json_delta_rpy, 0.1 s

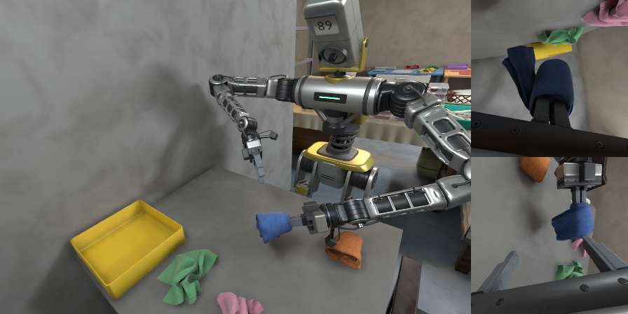R 400 -98 198, 40 60 -69, 54 45 71, 104. L 509 51 149, 62 -76 -18, 75 51 42, 4. Base. Camera 943 330 637, -63 -63 -45, -68 73 -8

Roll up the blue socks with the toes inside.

{"right": {"position": {"x": 1.0, "y": -3.3, "z": 3.3}, "rotation": {"roll": -0.6, "pitch": -0.7, "yaw": -0.4}}, "left": {"position": {"x": 0.1, "y": -2.4, "z": 2.6}, "rotation": {"roll": 1.0, "pitch": -3.0, "yaw": 0.0}}}
